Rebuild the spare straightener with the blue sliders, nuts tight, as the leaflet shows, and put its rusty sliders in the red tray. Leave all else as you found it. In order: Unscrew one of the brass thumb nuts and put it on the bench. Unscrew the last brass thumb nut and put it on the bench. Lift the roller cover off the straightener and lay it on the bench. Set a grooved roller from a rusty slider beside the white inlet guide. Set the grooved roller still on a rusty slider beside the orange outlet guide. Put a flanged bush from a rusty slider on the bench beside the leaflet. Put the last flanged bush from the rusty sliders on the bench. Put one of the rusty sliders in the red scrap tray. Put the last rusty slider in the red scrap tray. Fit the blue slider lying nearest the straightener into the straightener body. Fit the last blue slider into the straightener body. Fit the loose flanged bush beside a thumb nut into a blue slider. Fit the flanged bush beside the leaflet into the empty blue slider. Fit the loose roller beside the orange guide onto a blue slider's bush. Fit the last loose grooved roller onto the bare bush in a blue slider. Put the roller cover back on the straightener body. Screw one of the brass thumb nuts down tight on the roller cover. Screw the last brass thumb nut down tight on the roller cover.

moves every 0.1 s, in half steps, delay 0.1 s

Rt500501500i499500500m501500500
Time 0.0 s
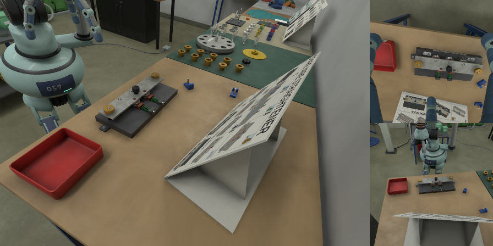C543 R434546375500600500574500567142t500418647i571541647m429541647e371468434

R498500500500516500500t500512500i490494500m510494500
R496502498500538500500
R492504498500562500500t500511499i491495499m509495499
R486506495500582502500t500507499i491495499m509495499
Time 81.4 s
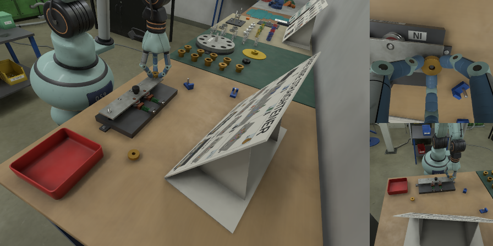C543 R484588408500600500570500571023t500480646i517511646m484509646e422467429

R498500500500394500500
R498500500500394500500
R498500500500394500500
R498500498500392500500t500512495m517490491
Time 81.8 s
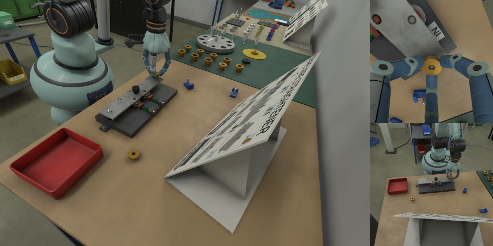C543 R484588408500600500496500600023t500480646i517511646m485510646e422467429

R498500498500394500500
R500500498500392500500
R500498498500400500500
R500492498500440500500
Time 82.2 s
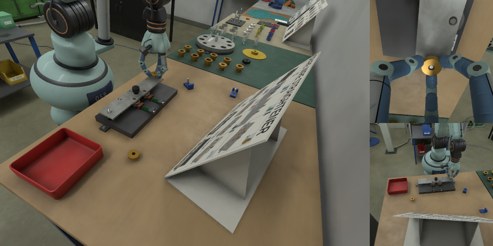C543 R484588409500600500425500566023t500480646i517511646m484509646e422467429

R500484498500480500500
R500480498i483489491m518491490
R500480498
hold
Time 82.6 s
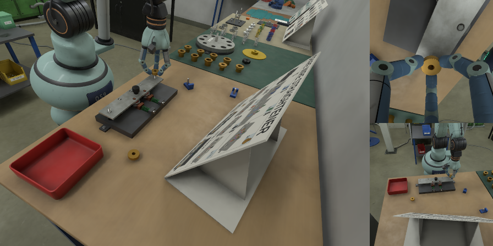C543 R484585408500600500415499552023t500479646i517511646m485509646e420467430

R500496500t500508497i488493494m512494494
hold
hold
R502496504500508500500
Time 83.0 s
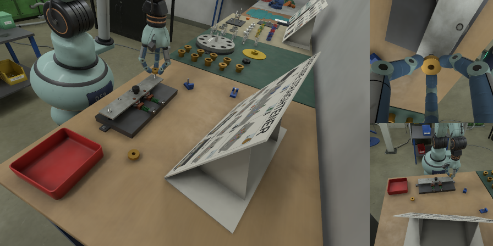C543 R484584408500600500415500552024t500479646i518511646m484509646e419466430

R503494510500520498500
R505494520500528498500
R506496532500534500500
R509496547500536500500t500510496i487492493m513494494
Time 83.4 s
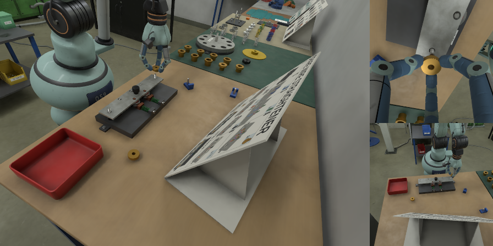C543 R485583412500600500424500565024t500479646i518511646m484509646e418466431

R512498559500536500500t499511495i485491492m515493492
R516500567500534500500t499513494i483490491m516492491
R516502571500536500500i482490490m517491491
R516512567502536500500
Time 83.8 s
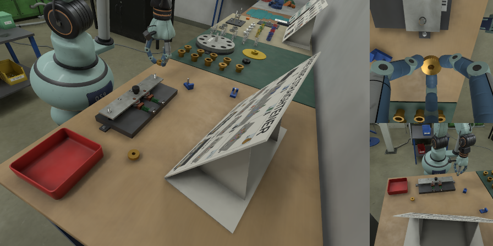C543 R487583425500600499445501583023t500479646i517511646m485509646e418466431

R514526561502536500500
R509542547502536500500
R506552532502536500500
R503550516500530500500
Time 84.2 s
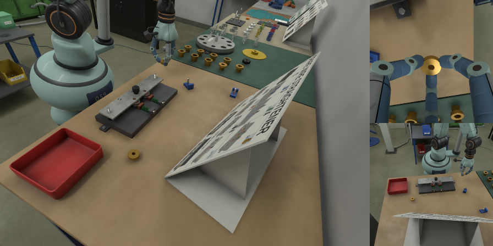C543 R490590438500600500470500595023t500479646i517511646m484509646e425468431

R502544506500522498500
R500534502502514498500
R500522500
R500516500t499511495i485491492m514493493
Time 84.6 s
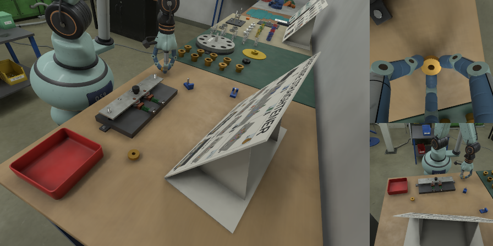C543 R490599439500600500484500599023t500479646i517511646m484509646e433470432

R500514500t499509497i488493494m512495495
Rt499509496
Rt499509496m512495494
Rt499509496m512494494
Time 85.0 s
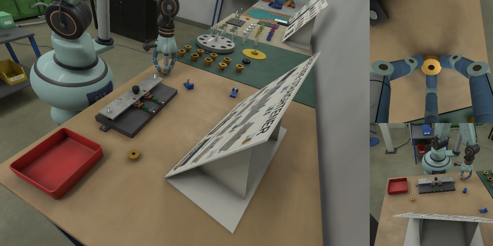C543 R490601439500600500484500599024t500479646i517511646m484509647e435471432

hold
Rt499506497i491494495m509496495
Rt500502499i497498499m503499499
Rt500499500i501501500m499501500
Rt500497500i502502500m497502500
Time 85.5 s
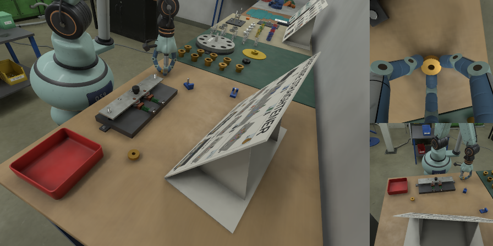C543 R490601439500600500484500599025t500478646i518511646m484510646e435471432

Rt500495500i504502500m496503500
Rt500494500i505503500m492504500
Rt500497500i504501500m494503500
hold
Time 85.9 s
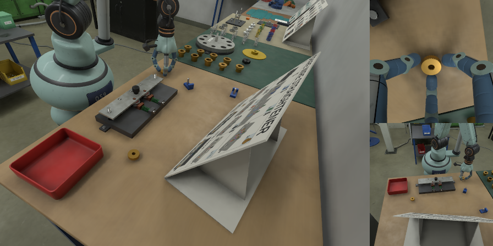C543 R490601439500600500484500599037t500473646i522514646m478513647e435471432

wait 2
R500498500
R500494500
R500490500
R500484500
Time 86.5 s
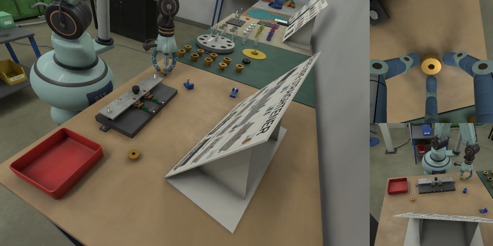C543 R490601439500600500484500599039t500473646i524514646m476514646e435470432

R500476500
R498464498500510500500
R498456494500520500500
R495446486500526500500
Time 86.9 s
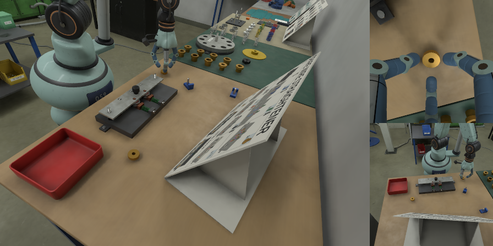C543 R490595439500600500487500599039t500473646i524514646m476514646e430469431

R490442473500532502500
R483452455500536502500
R478468436500538500500
R475484426498536500500
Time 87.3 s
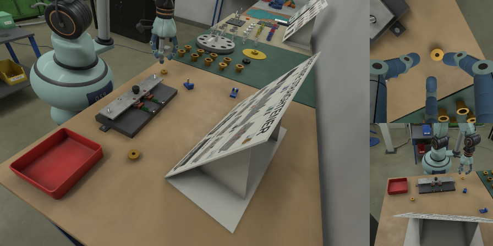C543 R488583433500600501511499599039t500473646i524514646m476514646e419466431

R473494422498536502500
R471498420500536502500
R471500418500536502500
R471500420498536502500
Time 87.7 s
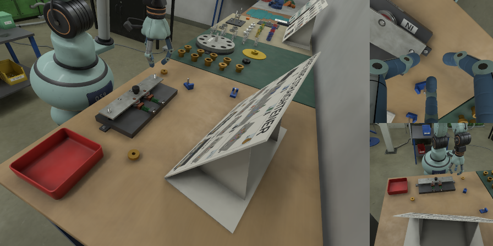C543 R482581415501600501538499592039t500473646i524514646m476514646e414466432

R471500420498536500500
R471498420498536500500
R471500420498536502500
R475502424498536502500
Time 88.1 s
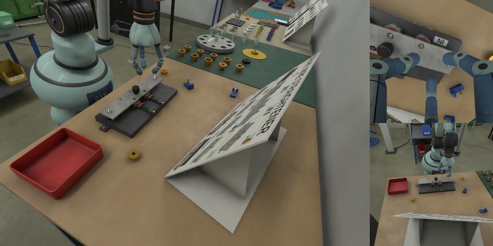C543 R476580398501600501562498578039t500473646i524514646m476514646e414466433

R478506432498534502500
R483512449498530502500
R488518465498524502500
R493526482498512500500
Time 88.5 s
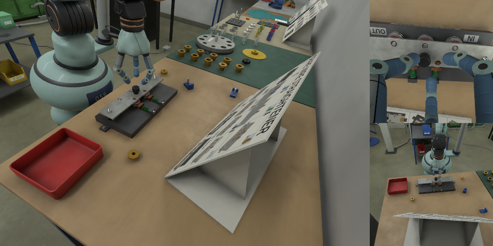C543 R470582383500600501580499560039t500473646i524514646m476514646e419466430

R498530494
R500522500
R500516502
hold
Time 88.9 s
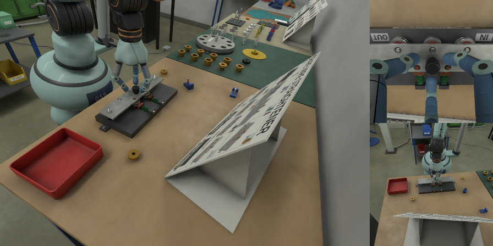C543 R470587381500600500583499555039t500473646i524514646m476514646e422467427

R500502500
hold
hold
R502500502
hold
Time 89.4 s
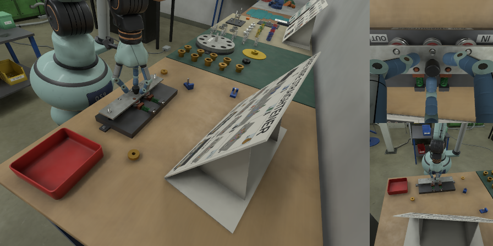C543 R470588381500600500583500556039t500473646i524514646m476514646e422467426

R502500502498500502500
hold
R502500500500500500500
hold
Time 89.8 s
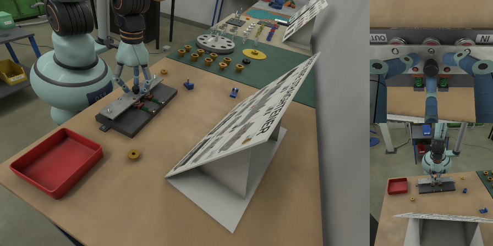C543 R470588381500600499583501556039t500473646i524514646m476514646e422467427

hold
Rt500504500i496498500m504498500
hold
Rt500504500m504498500
Rt500504500i496498500m504497500
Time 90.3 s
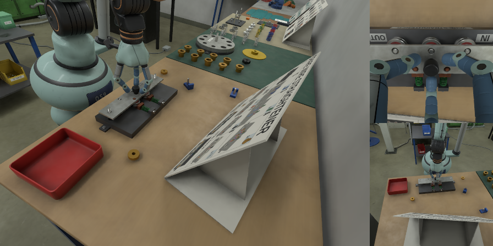C543 R470588381500600500583500556034t500475646i521512646m478513647e422467426

Rt500504500i496498500m504497500
Rt500504500i496498500m504497500
Rt500504500i496498500m504498500
Rt500504500i496498500m500501500
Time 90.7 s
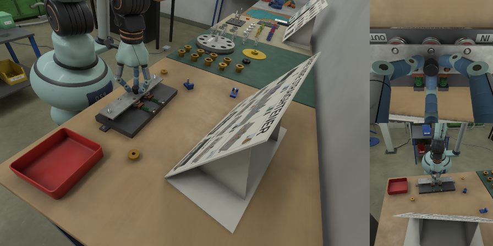C543 R470588381500600500583500556025t500480646i517510646m482510647e422467426

Rt500504500i496497500
Rt500499500i496497500
Rt500505498i493495497m510494496
Rt500516491i480488486m524486486
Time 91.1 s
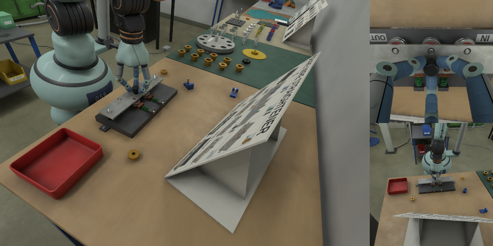C543 R470588381500600500583500556021t500482647i514509647m481511647e422467426

Rt500523487i474485480m529483480
R500494500i475486481m527484481
R500484500
R500470500t500523486i473485479m530482478
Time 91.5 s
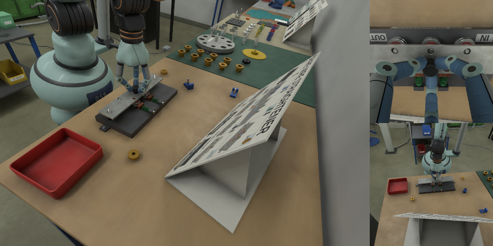C543 R470587381500600500583500555016t500484646i512507646m484510646e422467427

R502460498t500524486i472485478m531481477
R515464491t500527483i469483474m534479473
R533474482t500528481i467482471m535478470
R558486472t500528482
